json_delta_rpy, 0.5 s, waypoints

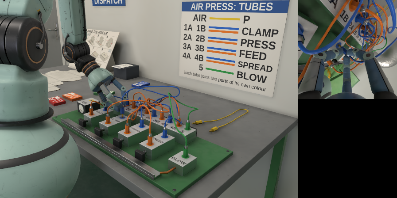R 305 -39 84, 5 -73 -68, 2 -68 73, 11, tips 0 -21 146, 10 1 144, -10 3 144. Base. Camera -350 -575 406, 79 51 -34, 54 -84 0

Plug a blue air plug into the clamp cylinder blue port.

{"arm": {"position": {"x": -0.2, "y": 1.3, "z": -11.5}, "rotation": {"roll": 7.7, "pitch": 0.9, "yaw": 0.1}, "grip": 0.00, "thumb": {"thumb_x": 0.0, "thumb_y": 0.8, "thumb_z": -0.3}, "index": {"index_x": -9.8, "index_y": -0.4, "index_z": -4.6}, "middle": {"middle_x": 10.6, "middle_y": -2.1, "middle_z": -5.2}}, "base": {"forward": 0.0, "left": -0.3, "turn_left": 0.0}}
